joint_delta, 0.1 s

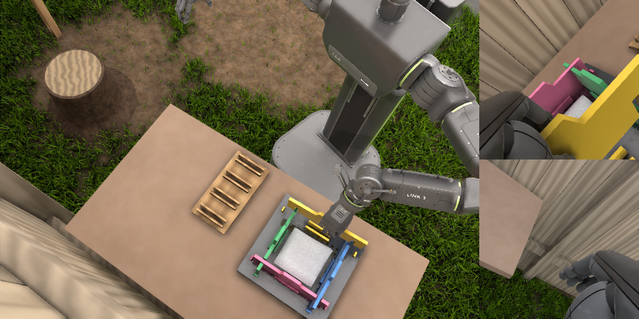R joints -61 69 89 126 87 -81 16, 354 -445 289, 0 0 -100, 100 0 0, 81, tips 13 -10 103, 18 89 104, 3 90 105, -11 90 102, -24 88 86. L joints 112 72 -123 129 55 -64 76, 463 274 157, -5 -3 -100, -99 -16 5, 4, tips 13 -29 105, 18 -47 105, 2 -44 106, -11 -43 102, -22 -42 91. Torso joints 713. Base. Camera 826 333 1249, -25 -30 -92, -77 63 0

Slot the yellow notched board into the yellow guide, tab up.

L475512491513438525522496t498487495i499506498m501507496r500501500l500500500 B500500500
